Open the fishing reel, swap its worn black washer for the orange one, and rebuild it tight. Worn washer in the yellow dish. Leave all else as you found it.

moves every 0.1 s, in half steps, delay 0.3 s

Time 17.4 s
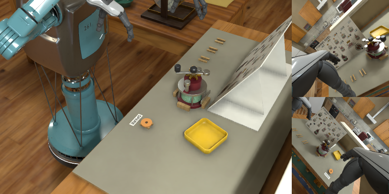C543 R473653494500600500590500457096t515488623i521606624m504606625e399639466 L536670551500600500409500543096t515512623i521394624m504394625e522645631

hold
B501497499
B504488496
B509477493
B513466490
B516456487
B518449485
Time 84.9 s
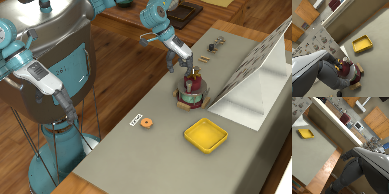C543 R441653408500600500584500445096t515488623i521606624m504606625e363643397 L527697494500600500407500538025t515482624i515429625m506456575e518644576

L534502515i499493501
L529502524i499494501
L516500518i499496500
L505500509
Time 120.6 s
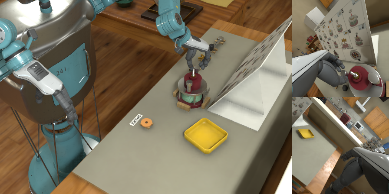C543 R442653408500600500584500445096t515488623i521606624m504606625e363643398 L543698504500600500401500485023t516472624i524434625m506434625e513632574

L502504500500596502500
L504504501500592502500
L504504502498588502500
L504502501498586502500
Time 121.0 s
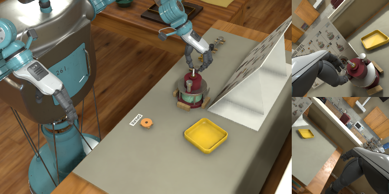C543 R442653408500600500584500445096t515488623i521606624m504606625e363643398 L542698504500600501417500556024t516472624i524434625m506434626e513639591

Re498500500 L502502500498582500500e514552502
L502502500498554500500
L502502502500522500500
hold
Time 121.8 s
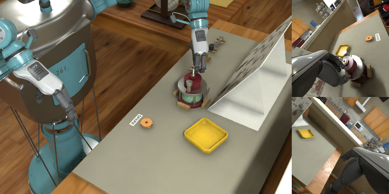C543 R442653408500600500584500445096t515488623i521606624m504606625e363643398 L543698504500600500483500599024t516472624i524434625m506434626e514650595

L500500500500498500500t500495500m500505500
Lt499495500i500505500m500506500
L500500500500494500500t499500500m500501500
L500502500500484500500t500492498i499503499m500504498
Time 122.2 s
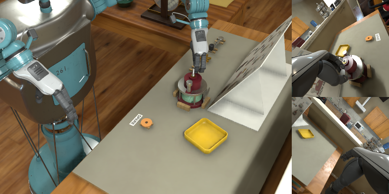C543 R442653408500600500584500445096t515488623i521606624m504606625e363643398 L543698504500600500483500599017t516470625i524437626m507438626e514650595

L500502500500458500500t502484495i499506498m499507496
L500502500500430500500t503478492i498508496m499510495
L500500500500412500500t503480493
L500500498500406502500t503480493i498510497m500510496
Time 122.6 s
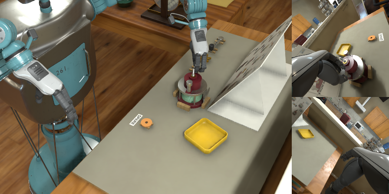C543 R442653408500600500584500445096t515488623i521606624m504606625e363643398 L543699504500600500468500595015t515469625i524439625m506439625e514648596

L500500498500402500500
L500500498500400500500
L500500498500400500500e507464418
L500500498500398500500
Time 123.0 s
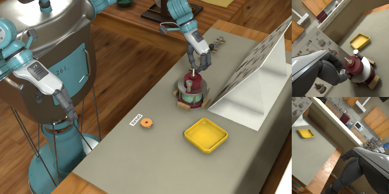C543 R442653408500600500584500445096t515488623i521606624m504606625e363643398 L543699505500600501417500555013t515468624i524439625m506439625e514643591

L500500498500398500500
L500500498500398500500e498486405
L500500498500398500500
L500500498502398500500e492502408
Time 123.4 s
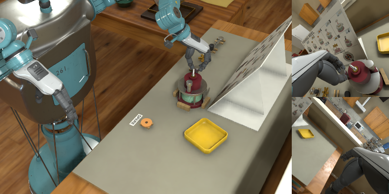C543 R441653408500600500584500445096t515488623i521606624m504606625e363643398 L542698504500600500401500485013t515468624i524439625m507440625e516637573

L502500498502398502500e486500409
L502500498502398502500e478496419
L502500498500398500500e481508425
Re502504498 L502500498500398500500e486520436
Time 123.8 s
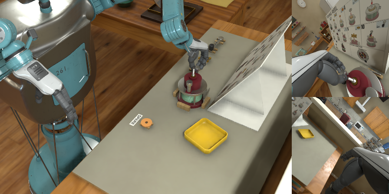C543 R441653408500600500584500445096t515488623i521606624m504606625e363643398 L543698504500600500437500422013t514468624i524440625m507440625e514637554

L500500500500424500500
L500500498500464500500
Lt506479493
hold
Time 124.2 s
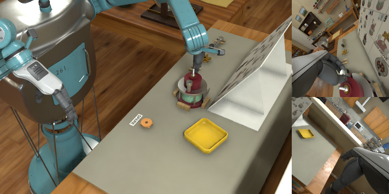C543 R441654408500600500584500445096t515488623i521606624m504606625e363643398 L543698504500600501499501400013t514468624i524440625m507439625e511640541

L500500500498500502500t505480493i498508497m499509496
Lt502490497i499504498m500505498
L500500498498504502500t499500500i500501500m501500500
L500500498500530502500t499501500i500499500m500499500e497482510
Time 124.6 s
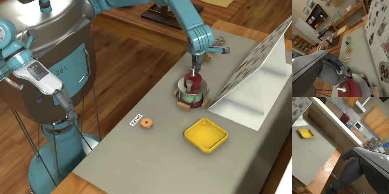C543 R441653408500600500584500445096t515488623i521606624m504606625e363643398 L543698504501600501503501400013t514468624i524440625m507440625e511640541

L500498498500568502500t500501500i500499500m500498500
L500498500500594502500t500502500i500498500m500498500
L498498500500600502500t500503500i500497500m500497500e504464565
L498496500500602502500t500504500i500496500m500497500
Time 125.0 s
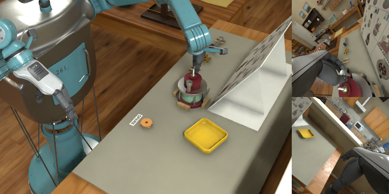C543 R442653408500600500584500445096t515488623i521606624m504606625e363642398 L543698504501600501480501402018t514470625i524438625m507437626e511636544

L498496500500602502500t500502500
L498496502498600500500t501500500e505484589
L498500502498600500500
L500500500500602502500
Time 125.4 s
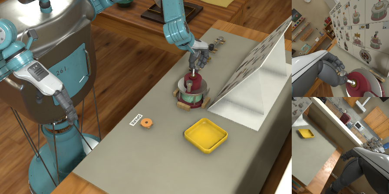C543 R442653408500600500584500445096t515488623i521606624m504606625e363643398 L543698504500600501418500442025t514474625i524434625m507434626e512631559

L500500500500602502500e504522597
L500502502500600500500
L500502502500600500500
L502504502500598502500
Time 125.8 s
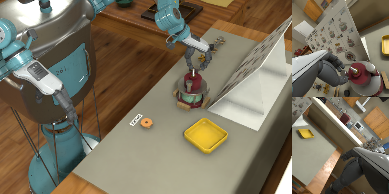C543 R442653408500600500584500445096t515488623i521606624m504606625e363643398 L542697504500600500401500513024t514473625i524434625m507434626e513632579

L504504502498592502500e498536550
L504504502498588502500
L504502501500586500500e508544517
L504502499500580500500e518560504
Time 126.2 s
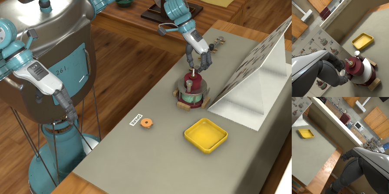C543 R442653408500600500584500445096t515488623i521606624m504606625e363643398 L542698504500600501434500575024t515473625i524434625m507434626e512640594

L502502500500554502500
hold
hold
L500502500500500500500
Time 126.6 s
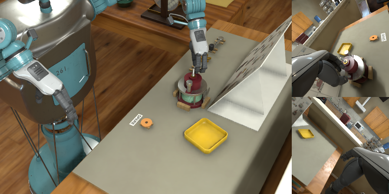C543 R442653408500600500584500445096t515488623i521606624m504606625e363643398 L543698504500600500481500598024t515473625i524434625m507434626e514649595

hold
L500500500
hold
hold
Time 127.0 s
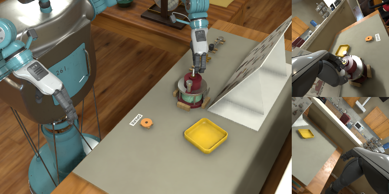C543 R442653408500600500584500445096t515488623i521606624m504606625e363643398 L543698504500600500483500599024t515473625i524434625m507434626e515650595

Lt501496500i500502500m500503500
Lt501494500i500505500m500506500
L500500500500498500500t500494500i500505500
Lt500499500i500505500m500506500
L500502500500494500500i500505500m500501499
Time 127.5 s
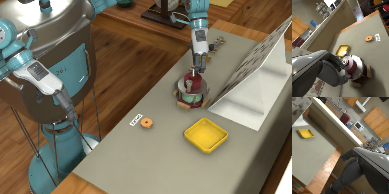C543 R442653408500600500584500445096t515488623i521606624m504606625e363643398 L543698504500600500483500599021t515471625i524435625m507435626e515650595

L500502500500486500500t501493498i499502499m499504498
L500502502500458500500t501485496i499504498m499506497
L500500502500430500500t502480493i499506497m499509496
L500500500500414500500t502484495m500508497
